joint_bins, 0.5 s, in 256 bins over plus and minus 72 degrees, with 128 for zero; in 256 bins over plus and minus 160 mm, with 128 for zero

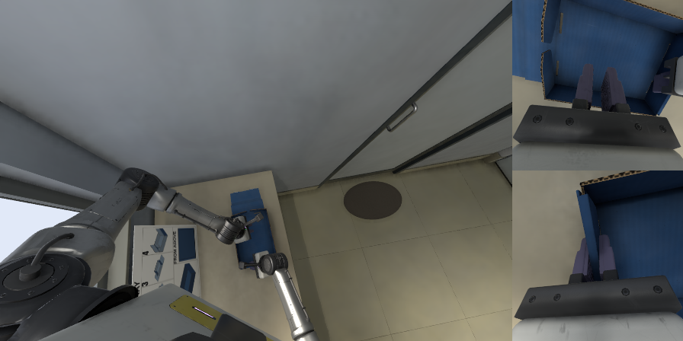R joints -13 8 -42 79 29 -63 84, 132 -3 39, -28 39 -88, 82 58 0, 9. L joints 33 33 -106 100 7 -48 -128, 258 81 117, 24 -29 -93, -78 -63 0, 15. Torso joints 633. Base. Head 23 69. Camera 211 22 996, 33 14 -93, 39 -92 0

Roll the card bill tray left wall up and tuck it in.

113 140 126 146 125 128 126 0 128 136 129 127 135 149 130 1 128 128 128 128 128 128
